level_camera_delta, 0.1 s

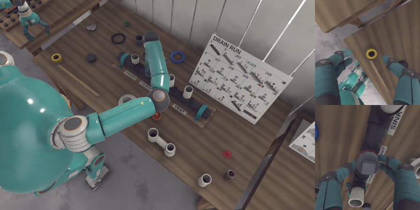R -23 997 715, 0 100 0, -32 0 -95, 47, tips 0 -31 145, 12 31 146, -12 33 146. L -642 938 905, 1 100 0, 93 0 37, 71, tips 0 45 145, 12 -44 146, -12 -44 147. Base. Camera 1101, 0 89 45, 100 -1 0

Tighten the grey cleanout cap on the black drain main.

R500500500500551500485t500526491i500479495m500476494 L500500500500500500501t500500500i500500500m500500500 B500500500
